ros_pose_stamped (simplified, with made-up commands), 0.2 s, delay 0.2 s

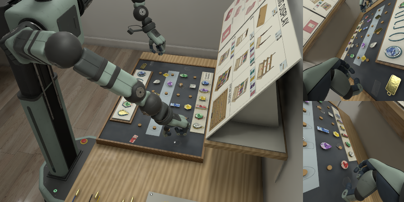R 591 -212 55, -2 -2 -100, 85 52 -3, 21, tips 14 16 90, 14 63 91, 5 37 62, -9 34 55. L 409 247 83, 0 1 -100, -92 38 0, 7, tips 15 -25 91, 15 -54 92, 5 -36 63, -8 -34 55. Base. Camera 705 -895 805, -21 73 -65, 97 26 -3
right_pose: {position: {x: 0.5914, y: -0.2124, z: 0.0549}, orientation: {x: -0.488, y: -0.873, z: 0.013, w: 0.006}}
right_gripper: {position: 0.0212}
right_thumb: {thumb_x: 0.0137, thumb_y: 0.0158, thumb_z: 0.0904}
right_index: {index_x: 0.0136, index_y: 0.0625, index_z: 0.0912}
right_middle: {middle_x: 0.0052, middle_y: 0.0368, middle_z: 0.0619}
right_ring: {ring_x: -0.0085, ring_y: 0.0337, ring_z: 0.0554}
left_pose: {position: {x: 0.4088, y: 0.2467, z: 0.0832}, orientation: {x: -0.556, y: 0.831, z: 0.002, w: 0.003}}
left_gripper: {position: 0.0075}
left_thumb: {thumb_x: 0.0147, thumb_y: -0.0250, thumb_z: 0.0906}
left_index: {index_x: 0.0145, index_y: -0.0540, index_z: 0.0919}
left_middle: {middle_x: 0.0055, middle_y: -0.0361, middle_z: 0.0627}
left_ring: {ring_x: -0.0084, ring_y: -0.0335, ring_z: 0.0553}
base: {forward: 0.0000, left: 0.0000, turn_left: 0.000}

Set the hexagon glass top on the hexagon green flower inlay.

right_pose: {position: {x: 0.6009, y: -0.2185, z: 0.0466}, orientation: {x: -0.536, y: -0.844, z: 0.014, w: 0.008}}
right_gripper: {position: 0.0213}
right_index: {index_x: 0.0132, index_y: 0.0627, index_z: 0.0912}
right_middle: {middle_x: 0.0052, middle_y: 0.0368, middle_z: 0.0620}
right_ring: {ring_x: -0.0085, ring_y: 0.0337, ring_z: 0.0555}
left_pose: {position: {x: 0.4089, y: 0.2465, z: 0.0833}, orientation: {x: -0.556, y: 0.831, z: 0.002, w: 0.003}}
left_gripper: {position: 0.0077}
left_thumb: {thumb_x: 0.0143, thumb_y: -0.0245, thumb_z: 0.0910}
left_index: {index_x: 0.0144, index_y: -0.0540, index_z: 0.0919}
left_middle: {middle_x: 0.0055, middle_y: -0.0362, middle_z: 0.0628}
left_ring: {ring_x: -0.0084, ring_y: -0.0335, ring_z: 0.0554}
base: {forward: -0.0001, left: 0.0000, turn_left: 0.000}
